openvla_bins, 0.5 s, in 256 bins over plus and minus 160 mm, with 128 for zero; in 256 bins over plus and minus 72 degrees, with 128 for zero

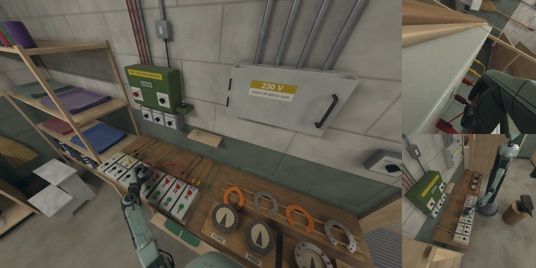R -345 232 907, 52 -38 76, -85 -33 42, 4, tips 22 40 129, 24 73 131, 8 52 88, -14 49 78. Base. Head -62 38. Camera 839, 0 -79 -62

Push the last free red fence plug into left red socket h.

128 131 130 128 128 128 0 128 134 128 129 120 128 128 128 128 128 128 128 128 128 128 128 128
